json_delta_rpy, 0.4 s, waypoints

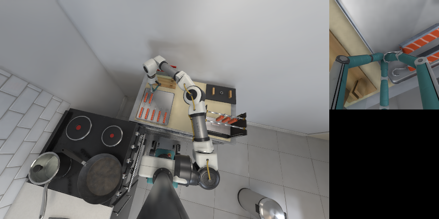R 625 177 47, 0 0 -100, -42 91 0, 0, tips 0 -7 199, 3 2 199, -3 2 199. Camera 124 6 911, 35 5 -93, 14 -99 0

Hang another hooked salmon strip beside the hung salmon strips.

{"arm": {"position": {"x": -44.8, "y": 3.1, "z": 95.1}, "rotation": {"roll": 0.1, "pitch": -0.1, "yaw": 2.3}, "thumb": {"thumb_x": 0.0, "thumb_y": 4.1, "thumb_z": -1.1}, "index": {"index_x": -0.4, "index_y": -3.0, "index_z": -1.6}, "middle": {"middle_x": 0.6, "middle_y": -3.0, "middle_z": -2.1}}}
